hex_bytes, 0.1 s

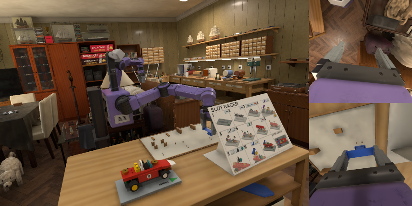R 283 424 922, 0 100 0, 38 0 -92, 75. L -156 205 1832, 0 100 0, -40 0 92, 94. Base. Camera 492, -2 24 97, 100 9 0

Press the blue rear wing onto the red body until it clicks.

6FC8517C880080080052B800800800800800800000800800800
